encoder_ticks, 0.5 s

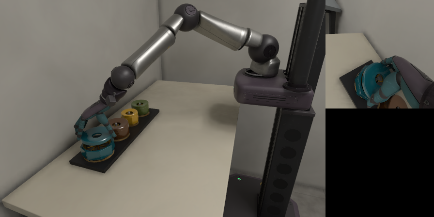R joints -25 67 39 63 98 -38 -114, 589 487 92, 3 1 -100, 90 44 3, 96, tips 14 -16 121, 21 106 124, 4 105 125, -12 103 122, -28 100 105. Torso joints 728. Base. Camera 111 988 490, 35 -83 -42, -93 -37 -5
1760,2814,2496,2764,3167,1619,751,96,14,-16,121,21,106,124,4,105,125,-12,103,122,-28,100,105,728,0,0,2048

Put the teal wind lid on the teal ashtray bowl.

1753,2831,2490,2752,3154,1632,763,92,14,5,127,20,95,127,5,98,126,-12,100,122,-27,99,104,728,0,0,2048
